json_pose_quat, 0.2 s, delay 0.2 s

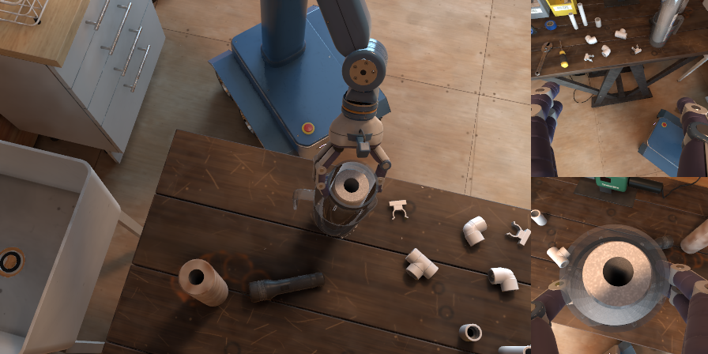R 661 -327 1139, 51 -37 -78, -48 -87 9, 85, tips 0 -55 146, 12 45 147, -12 49 147. L 574 193 1288, 39 -57 -72, -84 -54 -3, 126, tips 0 75 145, 12 -74 147, -12 -74 147. Camera 844 -582 2066, -28 13 -95, 51 86 -3
{"right": {"position": [0.661, -0.327, 1.139], "rotation": [0.125, 0.916, -0.219, 0.310], "gripper": 0.085, "thumb": [0.000, -0.055, 0.146], "index": [0.012, 0.045, 0.147], "middle": [-0.012, 0.049, 0.147]}, "left": {"position": [0.574, 0.193, 1.288], "rotation": [0.168, 0.812, -0.450, 0.331], "gripper": 0.126, "thumb": [0.000, 0.075, 0.145], "index": [0.012, -0.074, 0.147], "middle": [-0.012, -0.074, 0.147]}}

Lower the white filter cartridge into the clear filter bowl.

{"right": {"position": [0.667, -0.325, 1.135], "rotation": [0.124, 0.916, -0.219, 0.313], "gripper": 0.070, "thumb": [0.000, -0.030, 0.145], "index": [0.012, 0.027, 0.145], "middle": [-0.012, 0.026, 0.145]}, "left": {"position": [0.573, 0.193, 1.288], "rotation": [0.168, 0.812, -0.449, 0.332]}}
